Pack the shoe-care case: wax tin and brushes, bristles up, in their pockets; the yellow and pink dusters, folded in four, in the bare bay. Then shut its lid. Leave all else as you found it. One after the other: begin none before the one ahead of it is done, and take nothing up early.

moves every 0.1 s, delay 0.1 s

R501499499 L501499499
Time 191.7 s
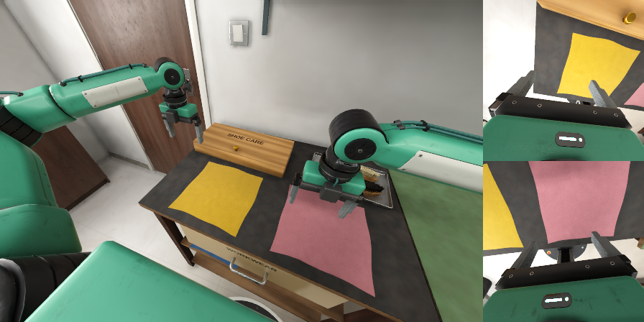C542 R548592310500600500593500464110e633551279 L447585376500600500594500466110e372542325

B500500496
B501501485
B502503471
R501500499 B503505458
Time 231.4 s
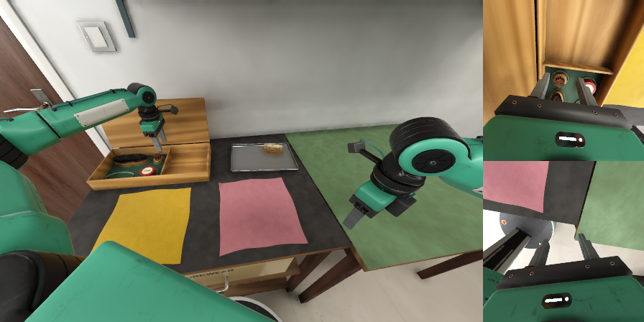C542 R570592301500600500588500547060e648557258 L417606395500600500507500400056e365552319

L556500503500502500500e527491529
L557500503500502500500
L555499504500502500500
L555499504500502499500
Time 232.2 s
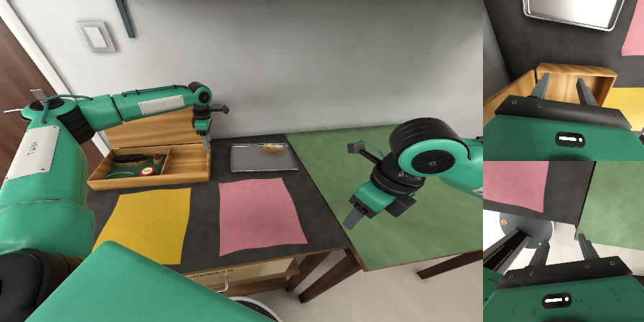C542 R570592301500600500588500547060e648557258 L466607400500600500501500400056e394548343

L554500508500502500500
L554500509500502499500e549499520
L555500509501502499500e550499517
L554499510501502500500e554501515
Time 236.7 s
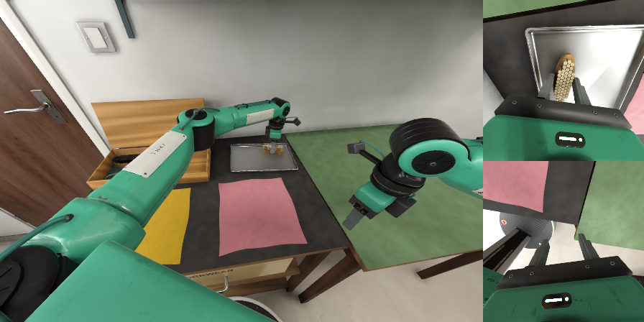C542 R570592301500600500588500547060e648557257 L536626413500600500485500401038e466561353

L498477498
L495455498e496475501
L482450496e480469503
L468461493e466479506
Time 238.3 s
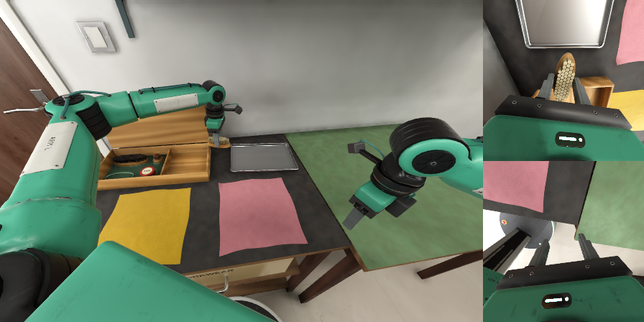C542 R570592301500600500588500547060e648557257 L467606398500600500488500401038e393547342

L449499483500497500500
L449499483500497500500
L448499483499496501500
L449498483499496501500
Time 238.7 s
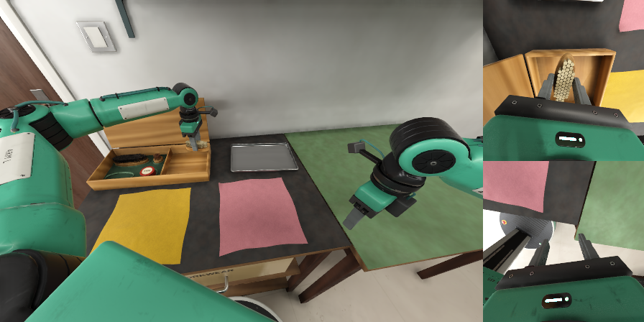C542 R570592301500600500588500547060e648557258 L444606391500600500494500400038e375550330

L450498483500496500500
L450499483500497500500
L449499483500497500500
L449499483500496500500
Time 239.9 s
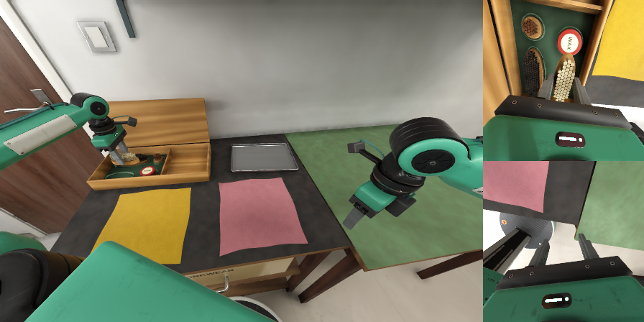C542 R570592301500600500588500547060e648557258 L378607369500600500510500401038e346561283

L473521491
L489520496
L498514498
L501505499
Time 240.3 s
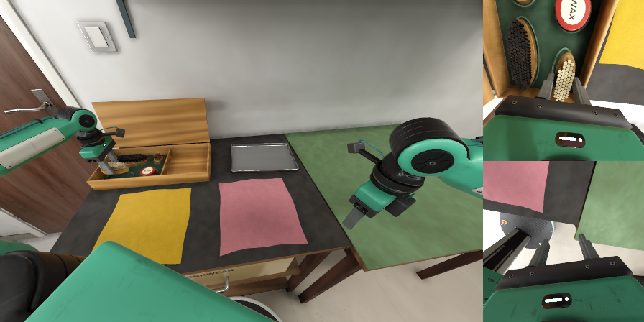C542 R570592301500600500588500547060e649557258 L370616367500600500511500401038e345563278

L501500499500499500500
hold
hold
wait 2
L501498499
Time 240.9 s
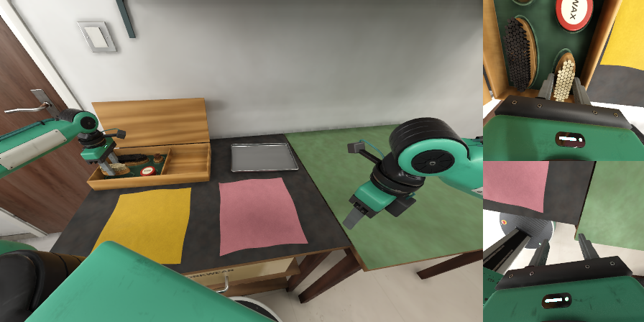C542 R570592301500600500588500547060e649557258 L370617367500600500512500401038e345563279

L502498499
L502498499
hold
hold
L498508499500499500500
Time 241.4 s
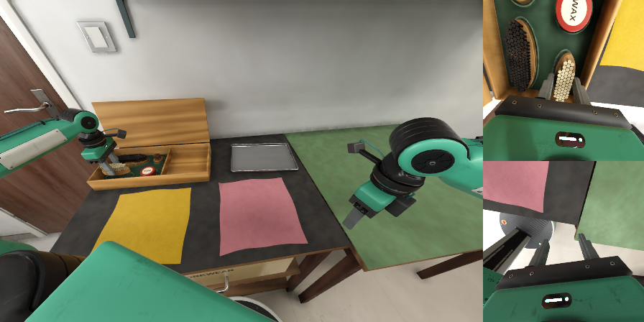C542 R570592301500600500588500547060e649557258 L371617367500600500512500401038e345563279

L496516500500498500500
L497517500
L499513499
L500508499
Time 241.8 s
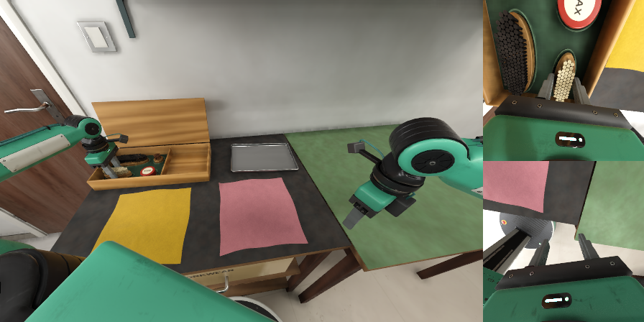C542 R570592301500600500588500547060e649557258 L369624367500600499514499401038e345562279

L500504499501500500511
L501501499
hold
hold
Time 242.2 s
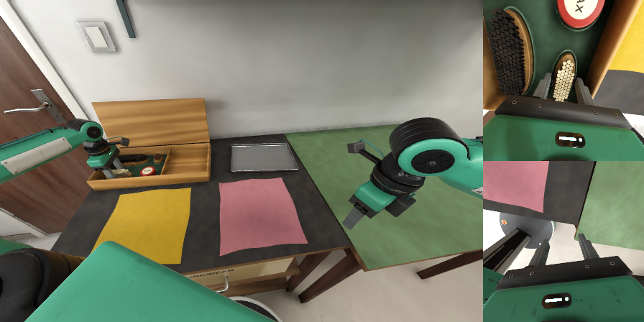C542 R570592301500600500588500547060e649557258 L370625367500600500514500401049e345562279

hold
hold
L500499499500500500480
hold
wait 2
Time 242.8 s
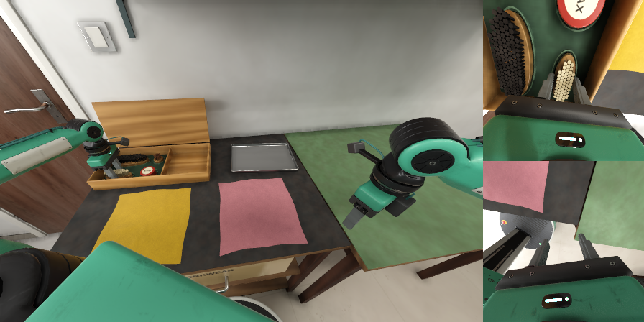C542 R570592301500600500588500547060e649557258 L369625368500600500514500401038e345562279

L500497499
L500495499
L500495499
L498496498
L497499498
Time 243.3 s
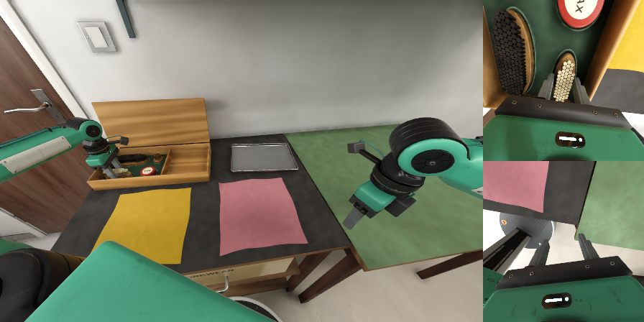C542 R570592301500600500588500547060e649557258 L369624367501600500514500401038e345562279

L497502498
L498504498
hold
L498502498500499501511
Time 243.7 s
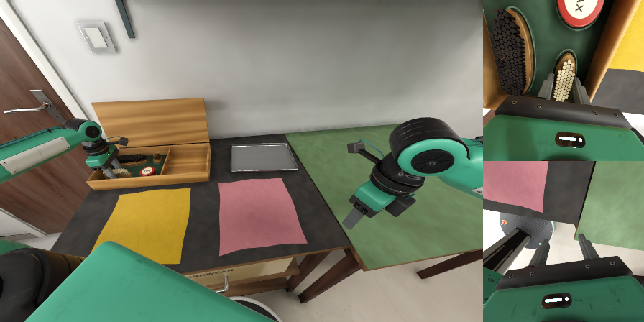C542 R570592301500600500588500547060e648557258 L369625367501600500514500401038e345562278

hold
hold
hold
hold
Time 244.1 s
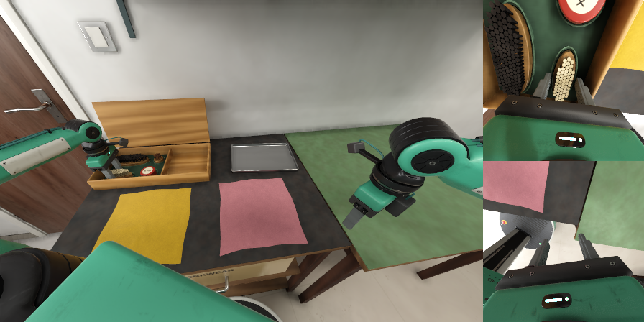C542 R570592301500600500588500547060e649557258 L368626367500600500514500401049e345562278

hold
hold
hold
L500499499500500500480
hold
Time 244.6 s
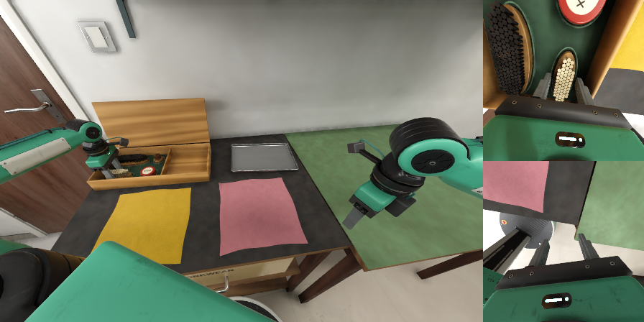C542 R570592301500600500588500547060e649557258 L368626367500600500514500401043e345562278

hold
hold
L501497499
L501495499
L500494499
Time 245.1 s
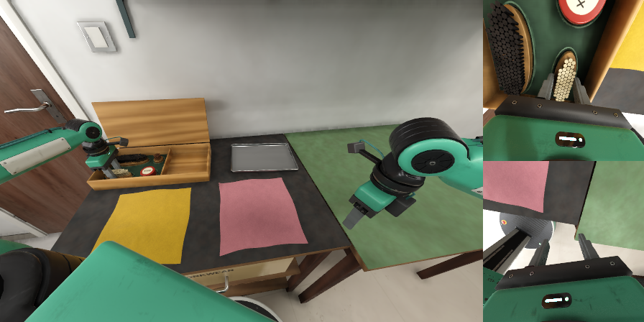C542 R570592301500600500588500547060e649557258 L368625367500600500514500401038e345562278

L497496498
L497499498
L497502498
L498504498
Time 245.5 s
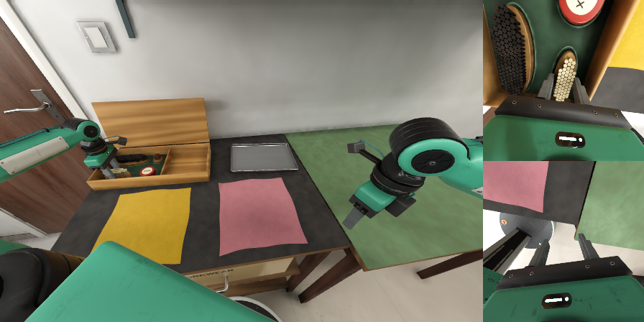C542 R570592301500600500588500547060e648557258 L368625367500600500514500401038e344562278

hold
L498502498499500500511
hold
L499500498500500501500
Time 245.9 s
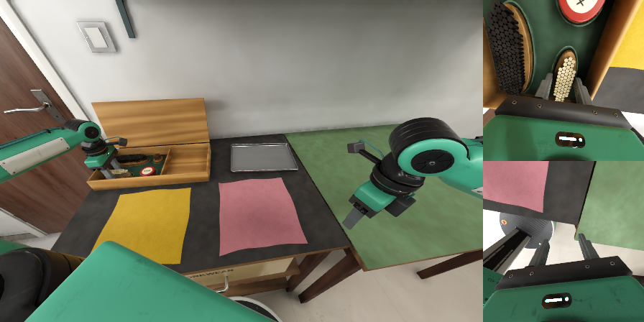C542 R570592301500600500588500547060e648557258 L367626367501600500514500401049e345562278

hold
L501498499
hold
hold
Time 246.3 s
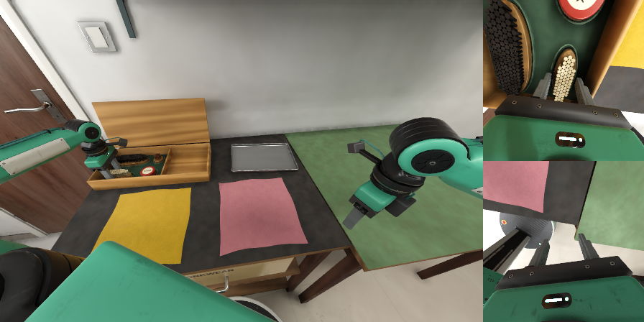C542 R570592301500600500588500547060e648557258 L367626367500600500514500401049e345562278

R486503505501496500500 L501478498e500504498
R472507511501492500500 L502458496e500505499
R466508514500491500500 L504455493
R465508514500491500500 L509460489500501500511
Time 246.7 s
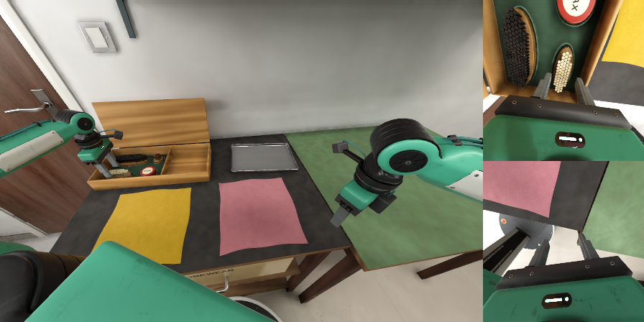C542 R560595306500600500583500555060e642558269 L368612366500600500514500401049e345564277

R466508514500491500500e475502534 L522474488500504500500
R466508514500490501500e474501531 L534487489500506500500
R465508515501490501500 L543497491500507500500
R466508514501491500500 L547502492499508499500
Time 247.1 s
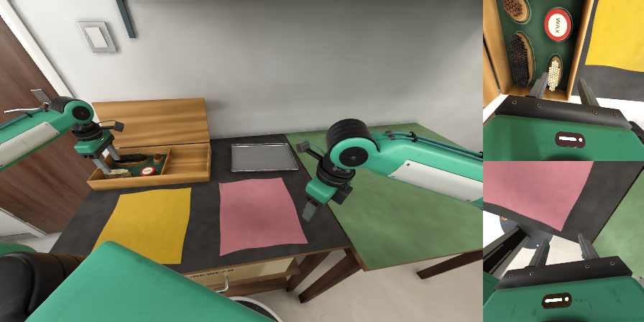C542 R545599313500600500575500567060e631559283 L381606361499600501506501400060e345563278

R465508514500491500500 L550503492499509499500
R466508514500491501500 L549503492500508500500
R465508513501491501500 L550503491500508500500
R465508513501490501500 L549503492500509499500
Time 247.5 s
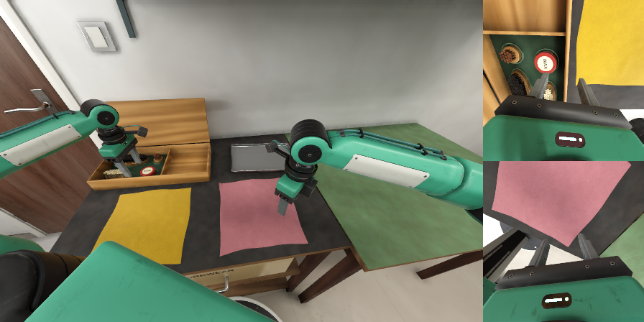C542 R530603319500600500565500576060e617561294 L403608358499600500493500400060e347560286

R465508514500490500500 L548503492500509499500
R466508514500491500500 L548503492500508500500
R466508514501491500500 L549503492500508500500
R466508514501491501500 L549502492500508500500
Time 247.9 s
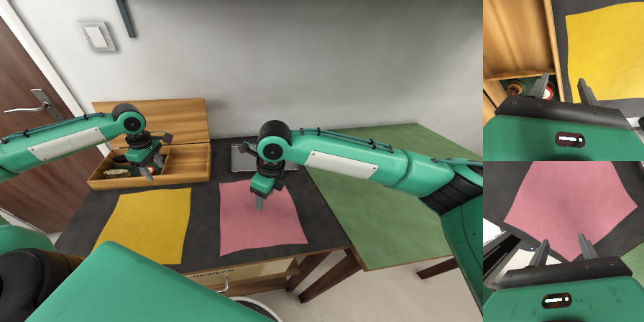C542 R515607326501600500553500585060e602563302 L424610356499600500481500402060e352558298

R465508514501491501500 L549503492500508499500
R465508514501491500500 L549503492500508499500
R465508514500490500500e465500511 L549503492500509500500e525486537
R468507513500491501500 L545503492500508500500
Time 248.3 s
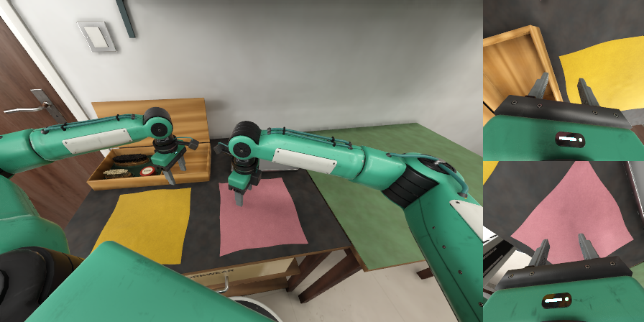C542 R499610333501600499540500592060e587564308 L445611353500600500468500405060e362554315

R481504507501495501500 L528500495500505500500
L510500497
hold
hold
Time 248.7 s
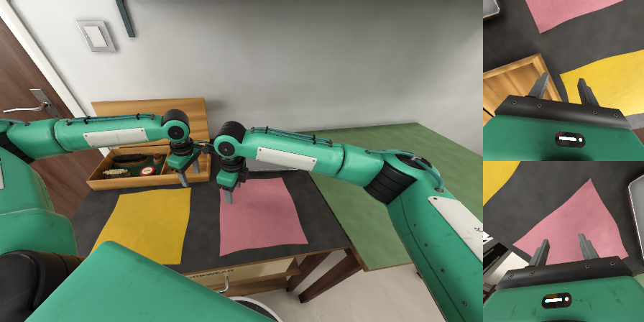C542 R494612335500600500536500593060e582564309 L452612352500600500464500407060e366552320

R501499499500500500500
hold
R500499499
L499499499
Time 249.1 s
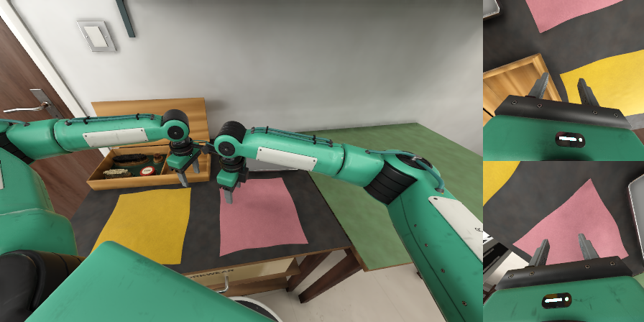C542 R494612335500600500536500593060e582564309 L452612352500600500464500407060e366552320

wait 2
R501499499
hold
B500500503
B500500514
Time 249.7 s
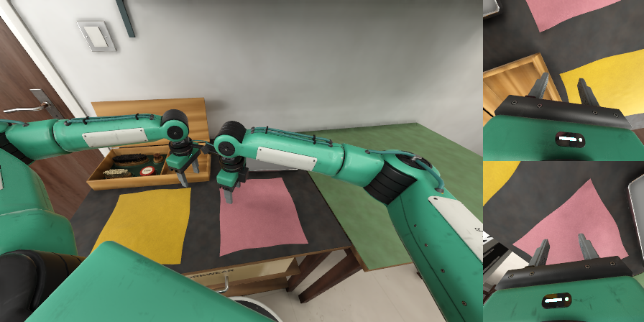C542 R494612335500600500536500593060e582564309 L452612352500600500464500407060e366552320

B500500529
B500500543
B500500555
B500500563
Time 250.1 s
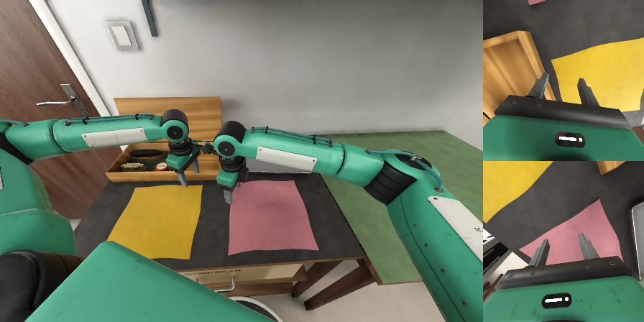C542 R494612335500600500536500593060e582564309 L452612352500600500464500407060e366552320

B500500569
L501499499 B500500572
B500500569
B500500564
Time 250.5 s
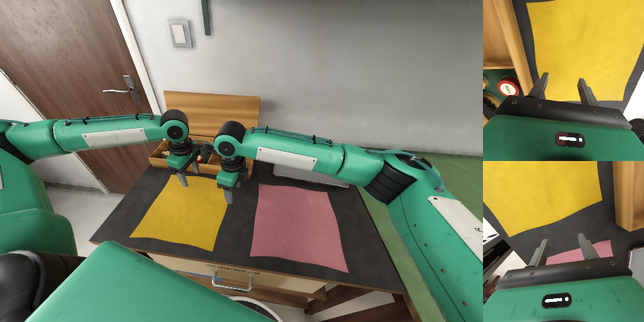C542 R494612335500600500536500593060e582564309 L452612352500600500464500407060e366552320

B500500555
B500500545
B500500532
B500500516
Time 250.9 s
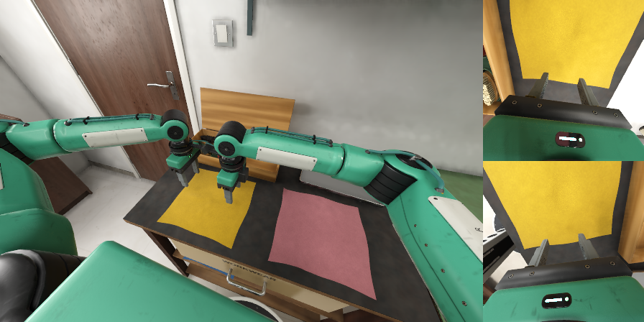C542 R494611335500600500536500593060e582564309 L452612352500600500464500407060e366552320

hold
hold
hold
hold
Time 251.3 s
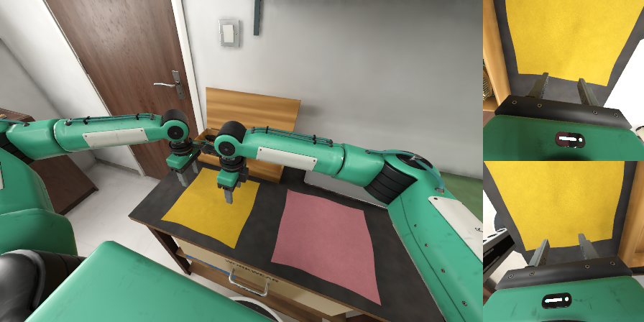C542 R494612335500600500536500593060e582564309 L452612352500600500464500407060e366552320

R500509500 L500509500
R501518501 L501517500
R502517501 L502517500
R502510500 L502511500
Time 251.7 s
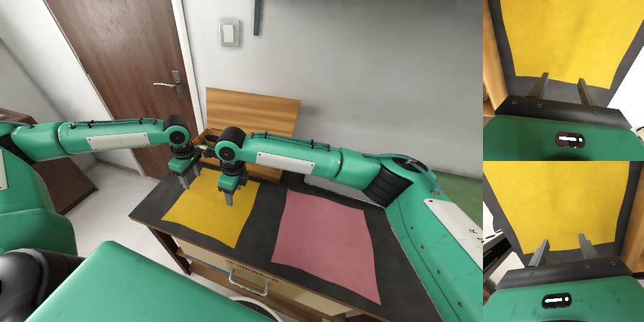C542 R494617336500600500536500593060e582567309 L452618352500600500464500407060e367554321

R501506499 L501505499
R500503499 L500502499
hold
hold
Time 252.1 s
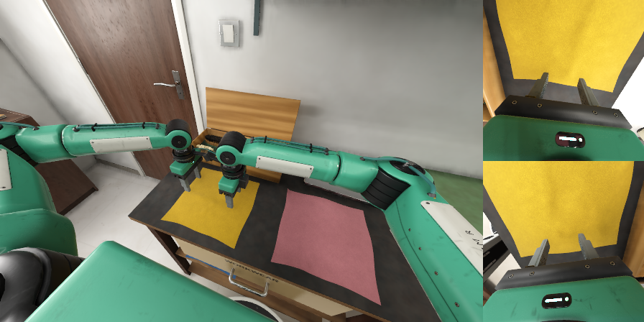C542 R494619336500600500536500593060e582568309 L452620352500600500464500407060e367554321

hold
L501499499
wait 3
R508513496 L502512493
R514525494 L504525489
R511526495 L504526491
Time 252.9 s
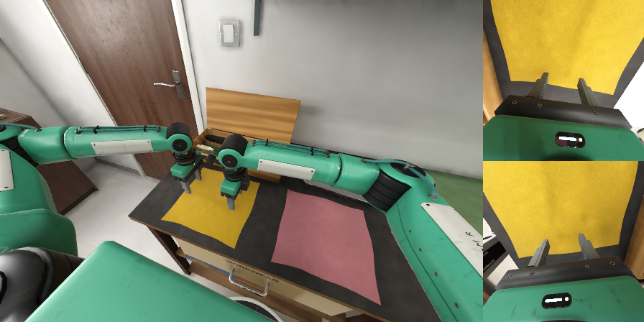C542 R497625335500600500536500593060e585571308 L453625350500600500464500407060e367556322

R504519498 L501519496
R501510499 L500510499
R500503499 L499505499
hold
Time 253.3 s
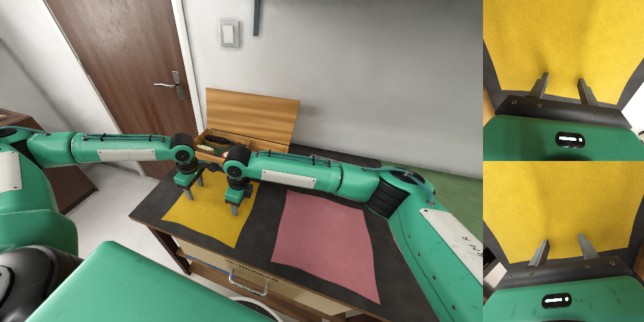C542 R498630335500600501536499593060e586574308 L453629350500600500464500407060e367557323

hold
R500502499 L499503499
R500501499500500500490 L499501499500500500490
R500501499500500500490 L499501499500500500490
R500501499499500500490 L499501499500500500490
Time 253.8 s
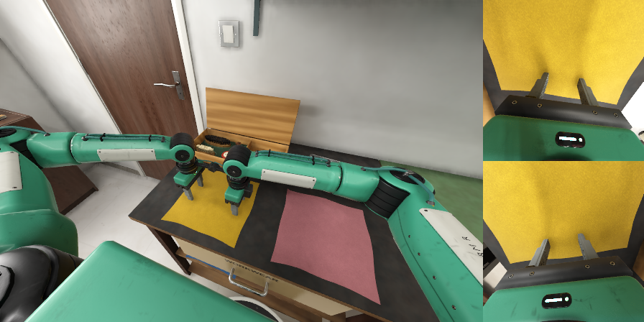C542 R498629335500600501536499593050e585574308 L453629350500600500464500407052e367557322

R500501499499500500490 L500501499500500500490
R500501498500500500490 L500501499500500500490
R500501498500500501490 L500501499500500500490
R500501498500500501490 L500501499500500500490
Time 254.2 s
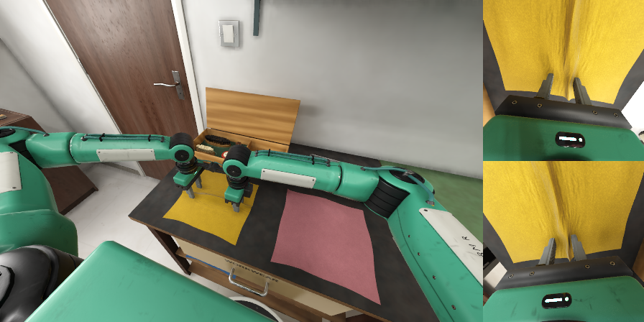C542 R498629335500600500536499593031e586574307 L453629350500600500464500407041e367557322

R500501498500500500490 L500501499500500501490
R500501498499500500490 L500501499500500501490
R500501499499500500490 L500501499500500500490
L500501499500500500490
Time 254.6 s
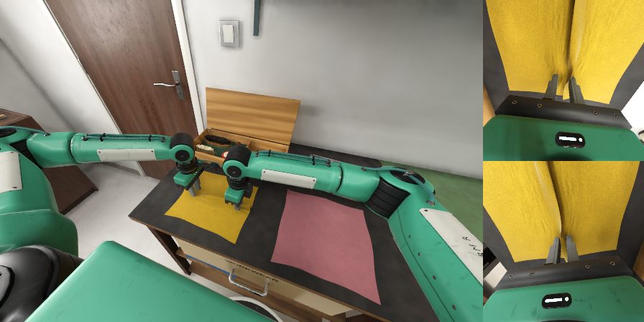C542 R498629335500600500536500593012e586574307 L453629350500600500464500407021e367557322

hold
R500501499500500500494 L500500499500500500494
R500499499500500500494 L500498499500500500494
R500497498 L500496499
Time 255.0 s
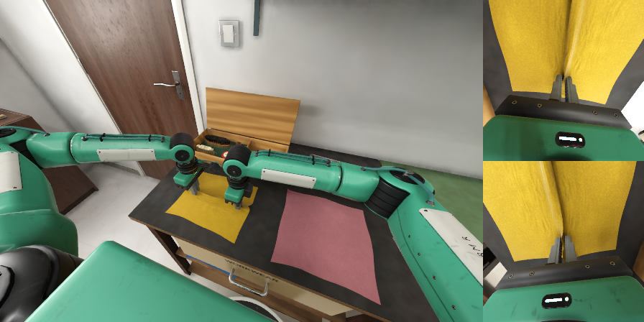C542 R498629335500600500536500593008e585574307 L453629350500600500464500407007e367557322

R501495498 L500495499
R501493499 L500494498
R501493499 L500494498
R500494499 L500494499500499500495
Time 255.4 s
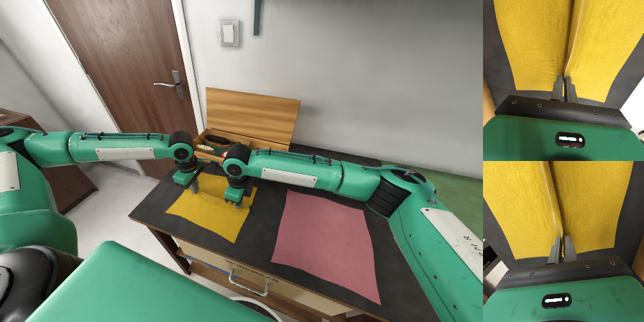C542 R498627335500600500536500593008e586573307 L453627350500600500464500407004e367557321

R500496499
L501498499500500500500
hold
hold
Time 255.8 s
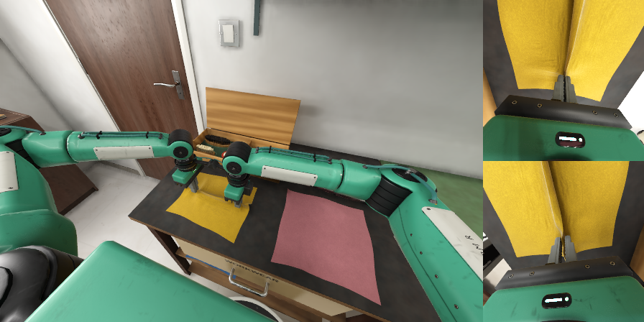C542 R498626335500600500536500593008e586573307 L453626350500600500464500407002e367557321

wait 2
R501478499e500486502 L500478499e499491499
R501458499e500475503 L501457499
R501450498500501500500 L501449499500499500500
R500454499500503500500 L501453500499497501500
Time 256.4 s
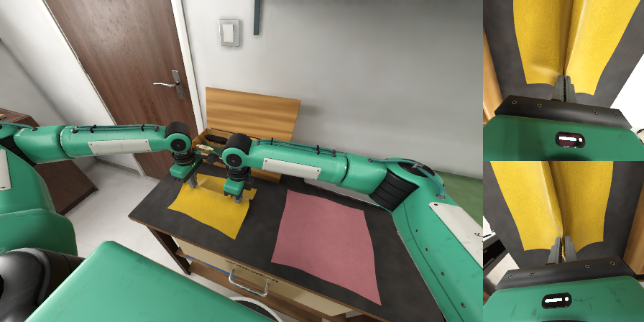C542 R498615335500600500536500593008e586564308 L453614350500600500464501407002e366552320

R499458502499507500500 L503457502499493501500
R499463503499511501500 L505462503499489500500
R498468504499515501500 L506467503499486500500
R498469505499517501500 L507469504498483501500e509485508
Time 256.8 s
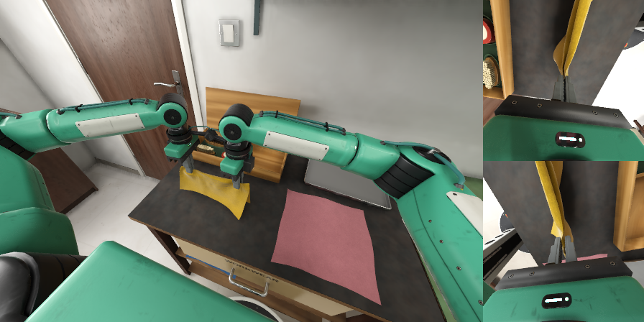C542 R498597336499600499548501588008e584556309 L455597351500600499477499403002e368548322

R498473506498518501500 L507473506498482501500e511486509
R498476509498518501500 L508475509498482500500
R499481513498518502500 L509480511497482499500
R499484517498518504500 L510484514496482499500
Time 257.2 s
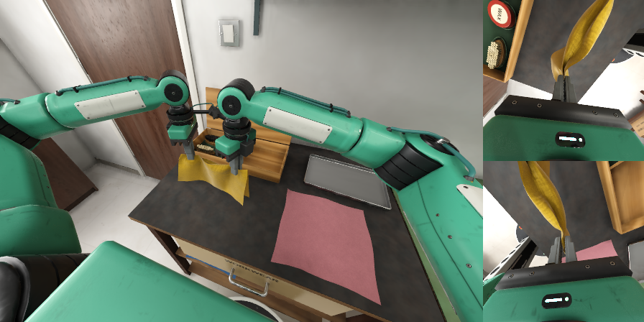C542 R496586340497600497570504572008e581551309 L458585355501600496503496400002e373543326

R500487519497518505500e498495500 L511487516495482499500
R501489521497517504500 L512489516495483499500
R500490522497517504500 L512490517495483499500
R500491522497517505500 L511490518495483498500
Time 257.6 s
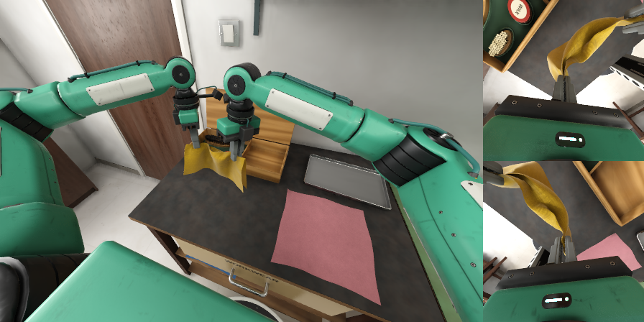C542 R496581349489599494586512550008e580549309 L462581362504599488530488405002e378540330

R501493523498517506500 L512492520494483497500
R501495526499517507500 L514494521494483497500
R501497528499516508500 L514497523494484496500e514497510
R501499529499516508500 L514499525494484495500
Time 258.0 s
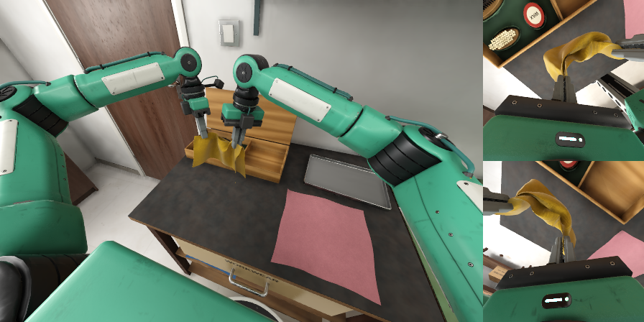C542 R496578361478597495594522526005e579551310 L468578372512597481552477418002e384539335

R501499530499516508500 L514499526494483494500
R501500531499516509490 L515499525494484494500
R501501532500516509500 L515500527495484494500
R502502534500516509500 L516502528495484495500e517502511
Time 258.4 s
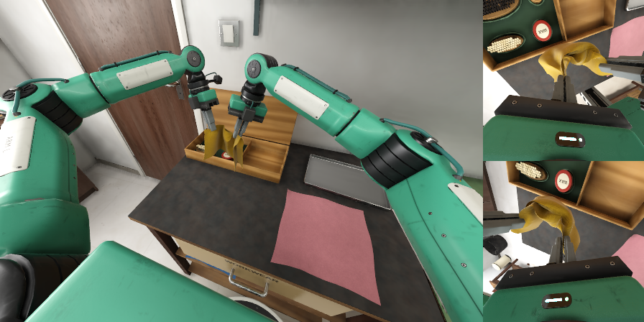C542 R497579375465594500594535502002e576554310 L474578383526594476568465435002e390541339

R503504536501516510500 L516504530496484495500e518502511
R503506537502515510500 L516505531498485495500e518504511
R503507539503515510500 L516507532498485496500e519506511
R502507537503515510500 L514506530498485496500e519505511
